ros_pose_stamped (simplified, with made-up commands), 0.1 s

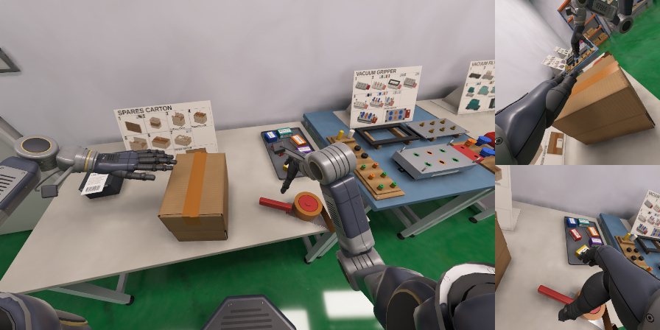R 473 -149 979, 9 26 -96, 95 -33 0, 96, tips 15 -12 123, 21 106 124, 4 107 125, -13 107 121, -28 104 102. L 463 286 989, 10 -33 -94, -19 92 -35, 30, tips 55 -104 74, 27 -144 97, 5 -153 102, -18 -145 97, -40 -123 85. Base. Head -3 47. Camera 113 -3 1426, 68 -4 -73, -5 -100 0
right_pose: {position: {x: 0.4730, y: -0.1492, z: 0.9795}, orientation: {x: -0.806, y: -0.575, z: -0.114, w: 0.081}}
right_gripper: {position: 0.0960}
right_thumb: {thumb_x: 0.0152, thumb_y: -0.0119, thumb_z: 0.1228}
right_index: {index_x: 0.0209, index_y: 0.1062, index_z: 0.1240}
right_middle: {middle_x: 0.0040, middle_y: 0.1067, middle_z: 0.1253}
right_ring: {ring_x: -0.0129, ring_y: 0.1069, ring_z: 0.1214}
right_little: {little_x: -0.0279, little_y: 0.1045, little_z: 0.1021}
left_pose: {position: {x: 0.4627, y: 0.2864, z: 0.9894}, orientation: {x: -0.101, y: 0.979, z: -0.174, w: 0.034}}
left_gripper: {position: 0.0298}
left_thumb: {thumb_x: 0.0554, thumb_y: -0.1037, thumb_z: 0.0744}
left_index: {index_x: 0.0266, index_y: -0.1438, index_z: 0.0969}
left_middle: {middle_x: 0.0048, middle_y: -0.1532, middle_z: 0.1019}
left_ring: {ring_x: -0.0177, ring_y: -0.1454, ring_z: 0.0971}
left_little: {little_x: -0.0403, little_y: -0.1231, little_z: 0.0846}
base: {forward: 0.0000, left: 0.0000, turn_left: 0.000}
head: {pan: -0.052, tilt: 0.820}

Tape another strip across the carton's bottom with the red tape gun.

right_pose: {position: {x: 0.4730, y: -0.1494, z: 0.9770}, orientation: {x: -0.806, y: -0.575, z: -0.114, w: 0.081}}
right_thumb: {thumb_x: 0.0151, thumb_y: -0.0119, thumb_z: 0.1228}
right_index: {index_x: 0.0209, index_y: 0.1062, index_z: 0.1244}
right_middle: {middle_x: 0.0044, middle_y: 0.1062, middle_z: 0.1247}
right_ring: {ring_x: -0.0130, ring_y: 0.1070, ring_z: 0.1217}
right_little: {little_x: -0.0282, little_y: 0.1041, little_z: 0.1025}
left_pose: {position: {x: 0.4627, y: 0.2864, z: 0.9866}, orientation: {x: -0.101, y: 0.979, z: -0.175, w: 0.035}}
left_gripper: {position: 0.0297}
left_index: {index_x: 0.0266, index_y: -0.1439, index_z: 0.0971}
left_middle: {middle_x: 0.0048, middle_y: -0.1533, middle_z: 0.1018}
left_little: {little_x: -0.0403, little_y: -0.1230, little_z: 0.0847}
